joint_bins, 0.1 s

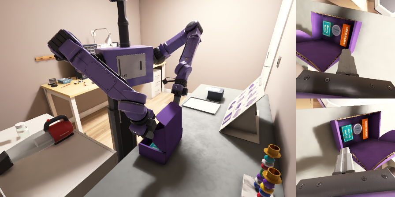R joints 122 27 31 80 3 -74 6, 547 -169 159, -19 42 -89, -37 81 46, 0. L joints 137 33 34 125 -59 -27 94, 440 74 160, 20 -42 -88, -36 81 -47, 0. Torso joints 812. Base. Camera 945 -443 535, -76 51 -41, 57 82 -2

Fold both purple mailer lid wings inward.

130 128 127 133 126 133 128 0 127 121 129 127 126 132 133 0 128 128 128 128
